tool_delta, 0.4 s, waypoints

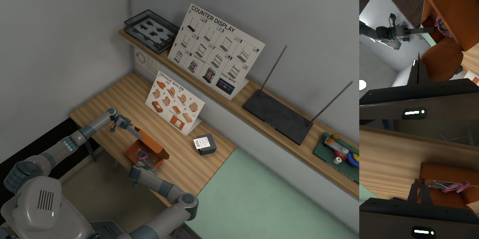R -3 1448 604, 37 81 45, -77 0 64, 9. L -105 1316 756, 77 0 -64, 35 84 42, 2. Base. Camera 2308, 9 82 57, 99 -11 0

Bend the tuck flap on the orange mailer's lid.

R500501500500500500521 L488471500500499403528 B500500500
